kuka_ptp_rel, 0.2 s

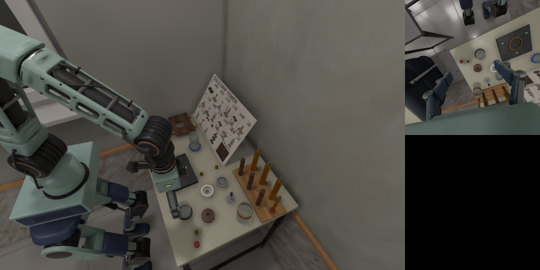R joints 22 11 -3 118 1 51 -26, 391 -164 283, 0 0 -100, -2 100 0, 115. Torso joints 356. Base. Camera 437 -462 874, 13 66 -74, 97 -23 -4

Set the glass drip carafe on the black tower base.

PTP_REL {A1 -0.32, A2 5.68, A3 1.05, A4 -5.19, A5 -0.08, A6 -0.43, A7 -3.23}
GRIP(81.0)
